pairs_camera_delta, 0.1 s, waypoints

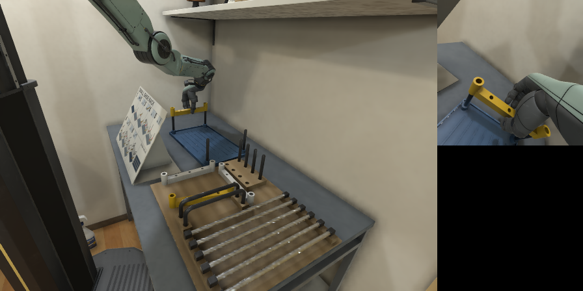R -158 -200 1202, -7 87 48, -55 -44 71, 33, tips 19 30 149, 31 82 150, 8 82 150, -13 49 75. Base. Camera 524, 5 -88 -46

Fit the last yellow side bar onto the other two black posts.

position x=+0 y=-1 z=+0 rotation rx=-0.3 ry=+0.4 rz=-0.3 grip=+1 thumb thumb_x=+0 thumb_y=+0 thumb_z=+0 ring ring_x=+0 ring_y=+0 ring_z=+2 | base forward=+0 left=+0 turn_left=+0.0
